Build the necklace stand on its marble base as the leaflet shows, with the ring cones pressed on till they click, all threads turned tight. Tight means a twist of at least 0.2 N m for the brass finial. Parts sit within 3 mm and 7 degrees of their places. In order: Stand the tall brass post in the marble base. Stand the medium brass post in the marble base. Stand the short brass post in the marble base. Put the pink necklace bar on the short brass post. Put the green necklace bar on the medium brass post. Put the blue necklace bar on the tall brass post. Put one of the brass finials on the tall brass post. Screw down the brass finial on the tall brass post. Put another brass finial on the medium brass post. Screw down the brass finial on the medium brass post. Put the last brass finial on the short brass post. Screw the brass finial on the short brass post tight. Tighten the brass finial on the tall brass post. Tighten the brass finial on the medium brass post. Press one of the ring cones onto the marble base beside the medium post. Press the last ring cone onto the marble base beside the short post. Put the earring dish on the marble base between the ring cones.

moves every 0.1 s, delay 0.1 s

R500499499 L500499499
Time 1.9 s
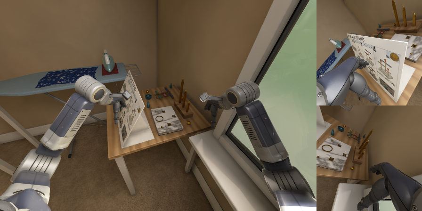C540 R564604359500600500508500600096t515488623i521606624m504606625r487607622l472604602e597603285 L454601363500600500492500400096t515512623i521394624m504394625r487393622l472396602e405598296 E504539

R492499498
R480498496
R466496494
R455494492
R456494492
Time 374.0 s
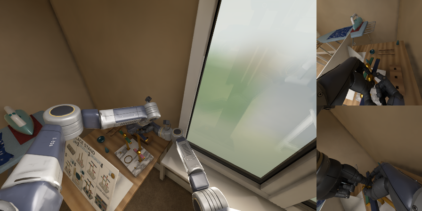C540 R471639369404521482482500598013t515527625i515565626m507544575r490540567l479539560e543626276 L470638368508596527600493493008t515469624i515436625m506455563r490458557l478458551e427570318 E504539

Rt501515495i502485495m500500498r500500498l500500499
Rt503530489i505474488m500500497r500500497l500500497
Rt505539483i507465482m500500497l501500497
Ri507466483m500500497r500500497l501501497 L500499499500501500500e500497500
R501499498500507500500m500500497r500500497l501501497 L500499499500508500500e495494499
R501499496500514500500m500500497 L500499499500514500500
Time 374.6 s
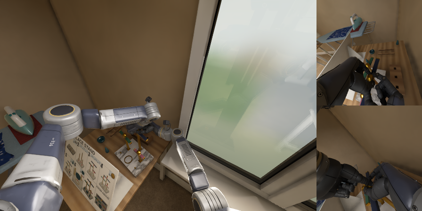C540 R471640369404521484483500599009t515529624i515562625m507544571r491540563l479540556e543626276 L470638368509596526599493491008t516469624i515436625m506455563r490457556l478458551e427570318 E504539

R500499495500517500500m500500497r499500497l500500498 L500499498501517499500
R500499496500517500500 L499499498501518499500
R500499496500518500500t505535484m500500497r500501497l500500498 L500499499500518500500
R500500497500518500500 L500499500500518500500e485492494
R500499497500518500500i507465482m500500497r500501498l500501498 L501499499500518500500
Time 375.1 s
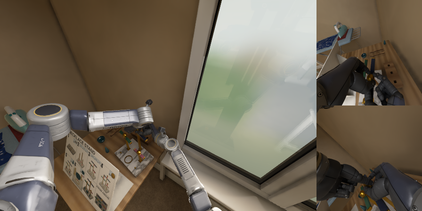C540 R471640368403521515515501599008t515530624i515563625m507544566r490540558l479540553e544632263 L470638369516596522592493461008t518469624i515436625m506455563r490457556l478458551e420567316 E504539

R500499496501516500500e488503482 L500499499500516500500t500465483
R501499497501510501500m500501498r499501499 L500499499500510499500
hold
hold
Rt505534485r500501499l500501499
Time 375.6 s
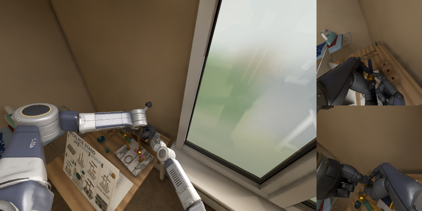C540 R471640368408521532533500595008t515531623i515563625m507545563r490542557l478541551e541634255 L470638369521596519583493444008t518469624i515436625m506455563r490457556l478458551e414565313 E504539

hold
L501499498500500500500t498465483
R501498500500496500500 L501499498500496500500
R502498501500492500500t503526490i505472488r500501500 L502499499500492500500t498473489i505527489
R502498501501494500500t501509497i501490497r500501500 L502499499500494500500t500491497i502510497
Rt500499500i500501500r500499500 Lt501501500i500499500
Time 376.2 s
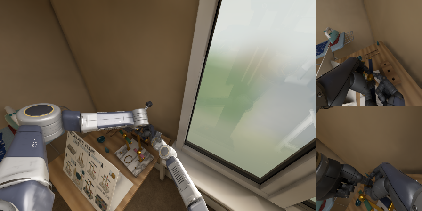C540 R471640368406521526527501596009t515530624i515563625m507545563r490543556l478542551e543634258 L470638369519596520586493450008t517469624i515436625m506455563r490457556l478458551e416566314 E504539

Rt500499500i500502500r500499500 Lt501502500i500498500
Rt500498500i500503500 Lt500503500i500497500
Rt500497500i500504500 Lt500504500i500497500
Rt501496500i500504500m500499505r500499504l500498504 Lt498505500i500496500m500501505r500502504l500501504
R501500499m499500506r500499503l500499503 Li500498500m500502507l500501503
